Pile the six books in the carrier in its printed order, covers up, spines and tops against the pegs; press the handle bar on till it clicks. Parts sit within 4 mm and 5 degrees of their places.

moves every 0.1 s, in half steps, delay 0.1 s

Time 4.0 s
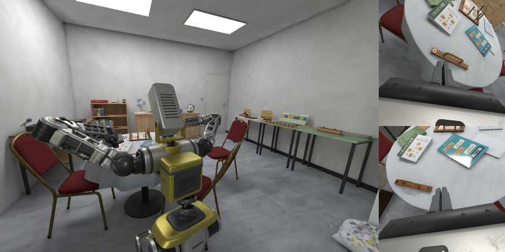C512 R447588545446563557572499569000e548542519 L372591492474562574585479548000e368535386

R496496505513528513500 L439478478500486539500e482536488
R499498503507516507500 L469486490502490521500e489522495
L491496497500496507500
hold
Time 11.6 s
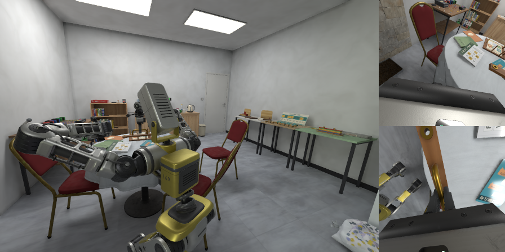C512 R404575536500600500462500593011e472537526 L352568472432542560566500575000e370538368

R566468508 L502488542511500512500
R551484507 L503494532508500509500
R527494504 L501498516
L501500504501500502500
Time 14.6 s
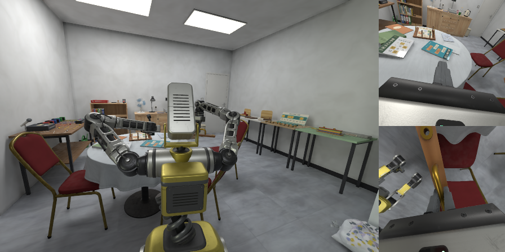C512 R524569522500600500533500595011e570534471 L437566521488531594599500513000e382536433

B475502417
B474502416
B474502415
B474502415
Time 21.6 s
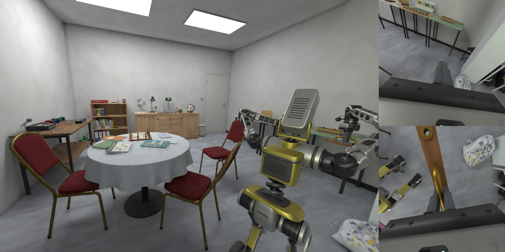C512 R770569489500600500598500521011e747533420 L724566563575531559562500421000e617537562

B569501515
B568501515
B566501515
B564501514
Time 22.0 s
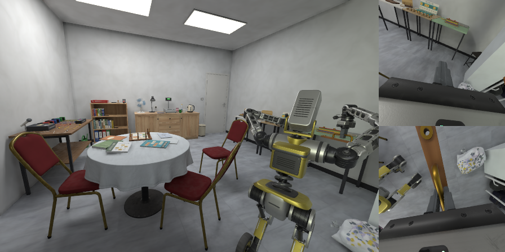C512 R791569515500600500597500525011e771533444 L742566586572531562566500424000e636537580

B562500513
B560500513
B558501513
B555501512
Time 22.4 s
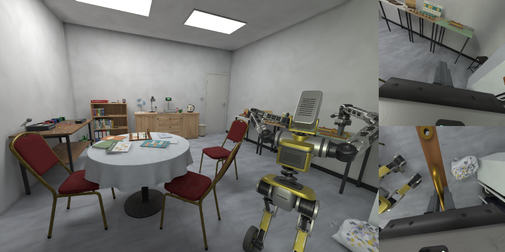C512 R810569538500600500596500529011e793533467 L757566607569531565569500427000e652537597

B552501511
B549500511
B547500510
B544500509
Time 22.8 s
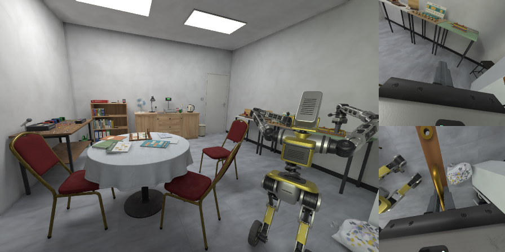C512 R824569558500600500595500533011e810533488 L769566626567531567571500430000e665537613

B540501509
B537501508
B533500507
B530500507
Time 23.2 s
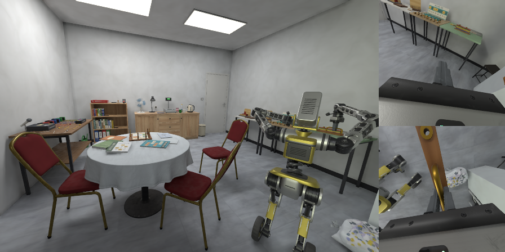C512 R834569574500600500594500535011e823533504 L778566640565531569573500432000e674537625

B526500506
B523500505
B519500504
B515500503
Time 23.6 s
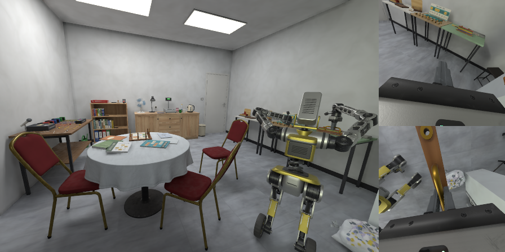C512 R841569584500600500593500537011e832533515 L783566649564531570574500433000e680537633

B511500502
B508500502
hold
B502500501
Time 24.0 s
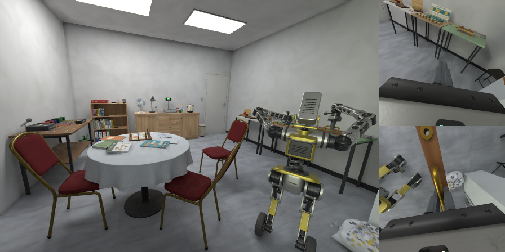C512 R844569589500600500593500537011e835533519 L786566653563531571575500433000e683537636

B504500501
B508500502
B512500504
B516500506
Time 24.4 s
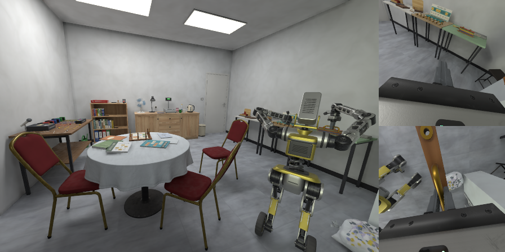C512 R845569591500600500593500538011e837533521 L786566655563531571575500434000e684537638

B520500507
B524500508
B528500510
B531500511
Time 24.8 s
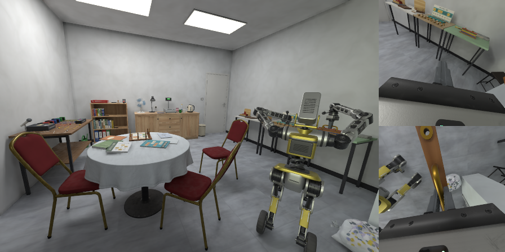C512 R850569601500600500592500540011e842533530 L790566663561531573576500435000e687537643

B534501512
B537501513
B541501514
B545500516
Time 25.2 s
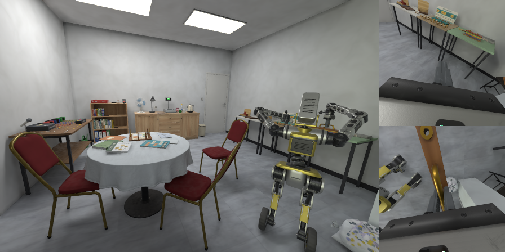C512 R857569617500600500590500543011e852533546 L794566678558531575579500438000e692537653

B548500517
B550501518
B553501518
B556501519
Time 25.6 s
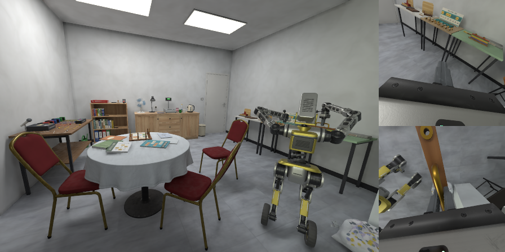C512 R866569640500600500588500548011e864533568 L800566697554531578582500443000e700537667

B559501521
L498500501 B561502522
B563502522
B565501523
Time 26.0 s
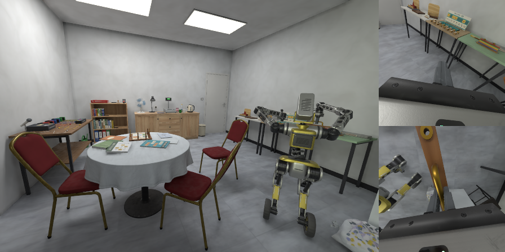C512 R875569670500600500584500554011e878533597 L806566722549531581586500448000e707537685

B567501524
B568501524
B570502524
B571502525
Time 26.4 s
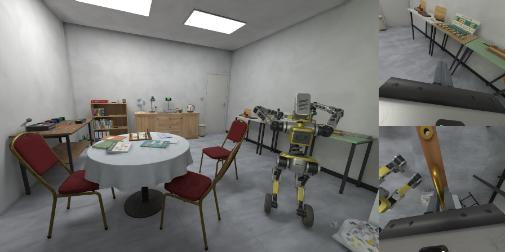C512 R883569703500600500580500560011e891533630 L810566751543531585589500455000e715537706

R498500501 B572502526
B573502526
B574502526
B575501526
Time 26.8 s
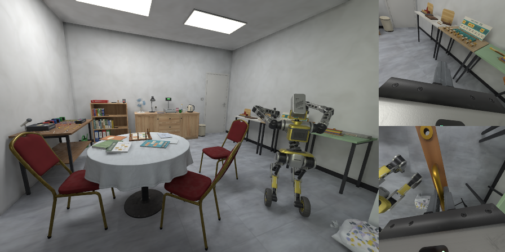C512 R889569740500600500575500566011e903533668 L813566782536531588592500462000e721537729

B575501526
B574502526
B574502526
B574502526
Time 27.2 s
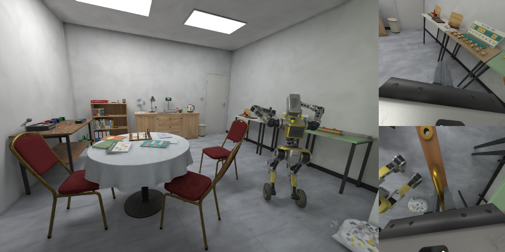C512 R892569778500600500570500572011e912533707 L813566813529531590595500469000e726537754

B574502526
B573502526
B572501525
R500498500 B570501525
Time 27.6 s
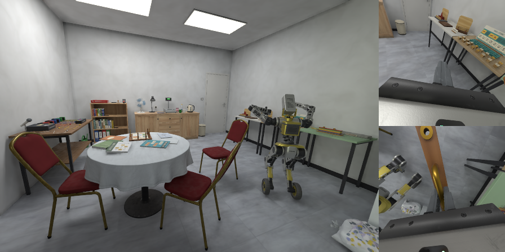C512 R892569816500600500564500577011e918533747 L810566845522531592597500477000e728537778

B569502524
B568502524
B566501523
B564501523
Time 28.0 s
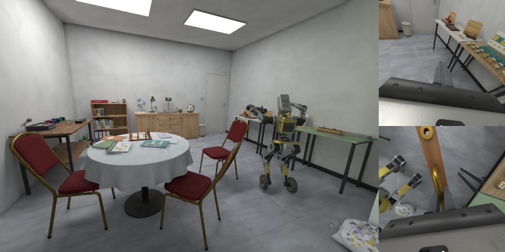C512 R890569851500600500558500582011e920533784 L806566874515531594599500484000e729537801

B562501522
B560501521
B557501520
B554501519
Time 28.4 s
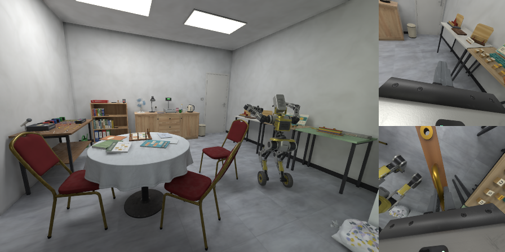C512 R885569882500600500552500585011e920533818 L800566899508531595600500491000e728537822

L502500499 B551501518
R502498499 B549501517
B546501516
B543501515
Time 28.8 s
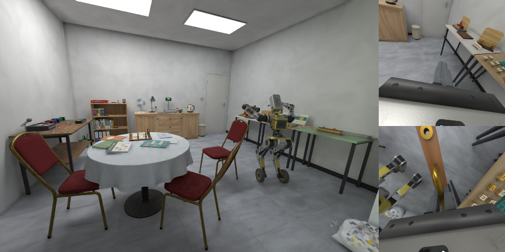C512 R880569908500600500547500588011e918533846 L794566920503531595600500497000e726537840

B539500514
B535500513
B532500511
B529500510
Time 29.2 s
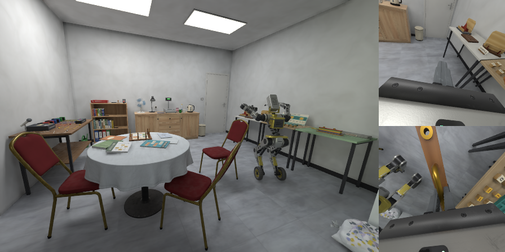C512 R875569927500600500544500590011e916533868 L789566935499531595600500501000e724537853

R500500500 B525500509
B521501507
B518501506
B514500505
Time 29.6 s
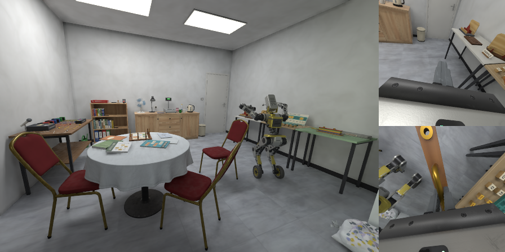C512 R872569938500600500541500591011e913534882 L785566945497531595600500503000e723537861

B510499504
B505500502
B502500501
B503500502
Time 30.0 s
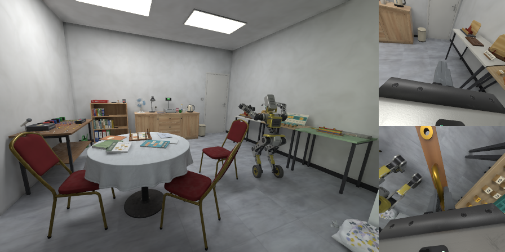C512 R870569943500600500540500591011e912534887 L784566948496531595600500504000e722537865

B506500504
B510500508
B514500512
B519500515
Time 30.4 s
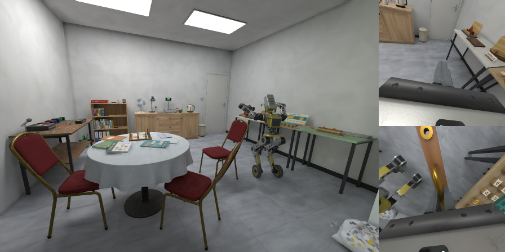C512 R868569946500600500539500592011e911534891 L781566950494531595600500506000e721537866

B523501518
B526501521
L497500499 B529501524
B533500527
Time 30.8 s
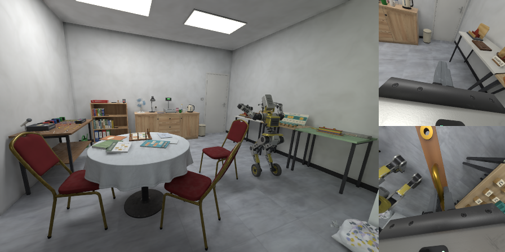C512 R859569959500600500533500594011e906534905 L772566957489531594599500512000e718537869

R498500501 B537501530
B540501533
B543502536
B547502539
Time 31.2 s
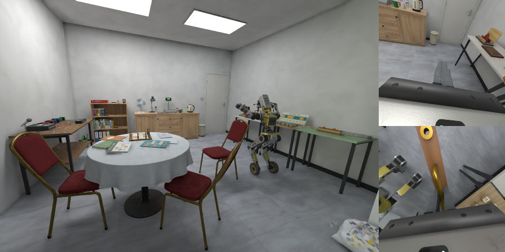C512 R844569978500600500524500597011e897534927 L758566968480531593598500521000e712537874

B550502541
B553502543
B555502545
B558502548
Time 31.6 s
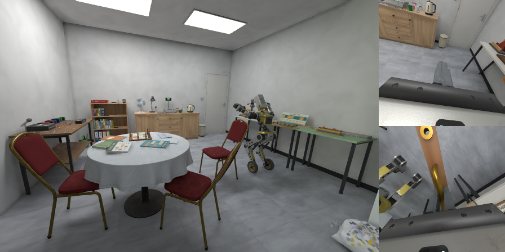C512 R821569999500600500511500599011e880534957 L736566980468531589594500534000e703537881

B560503550
R497498499 B563503552
L497500499 B565503553
B567503555
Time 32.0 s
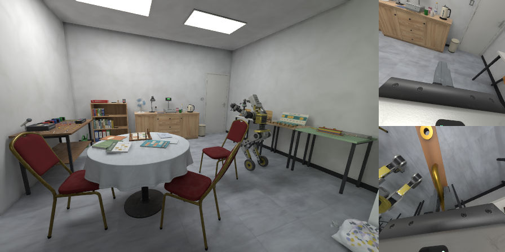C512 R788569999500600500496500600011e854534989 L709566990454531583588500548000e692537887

B568504556
B570504557
B571504558
B572504560
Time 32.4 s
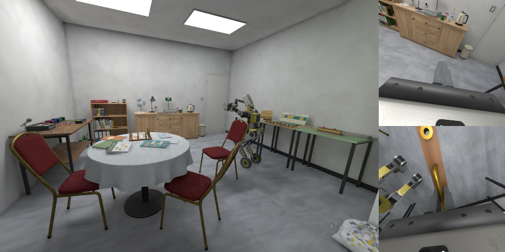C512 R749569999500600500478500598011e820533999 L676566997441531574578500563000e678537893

B573504561
B574504561
B574504561
B574504561
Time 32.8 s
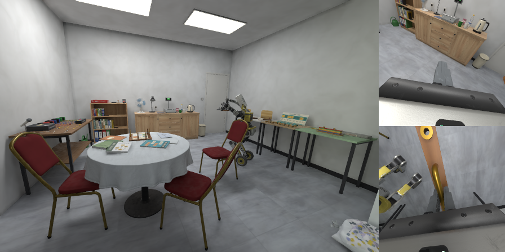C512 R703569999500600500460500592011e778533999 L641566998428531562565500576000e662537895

B574504561
B574504561
B574504560
B573504560
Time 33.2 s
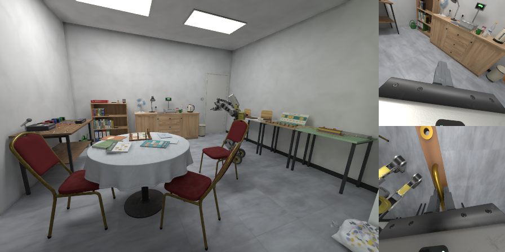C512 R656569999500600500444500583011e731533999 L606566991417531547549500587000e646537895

B572504559
B571504559
B570504558
B569504556
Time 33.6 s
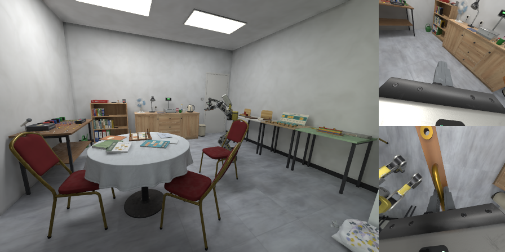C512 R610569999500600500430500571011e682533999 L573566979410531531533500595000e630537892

B567503554
B565503553
B562503552
B560503550
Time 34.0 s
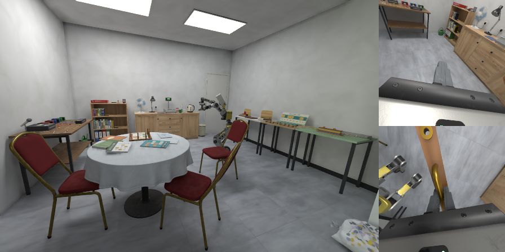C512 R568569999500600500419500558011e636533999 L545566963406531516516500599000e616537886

B558503548
B556502546
B553502543
B550502541
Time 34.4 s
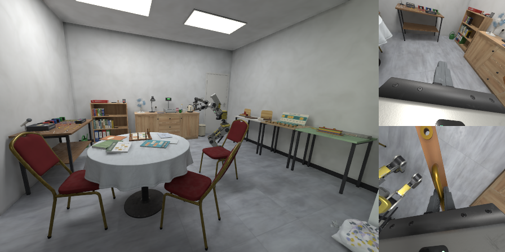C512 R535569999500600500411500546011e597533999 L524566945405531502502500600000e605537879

B547502539
B543501536
R501500502 L501500502 B540501533
B537501530
